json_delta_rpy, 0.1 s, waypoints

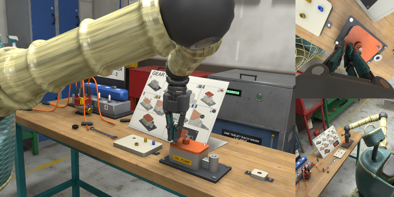R 622 -332 105, 0 0 -100, 45 -89 0, 8. Camera -68 -946 447, 66 72 -23, 74 -67 3

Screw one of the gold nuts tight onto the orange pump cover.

{"arm": {"position": {"x": 0.3, "y": -0.2, "z": -1.9}, "rotation": {"roll": 0.0, "pitch": 0.2, "yaw": -0.7}, "grip": 0.00}}
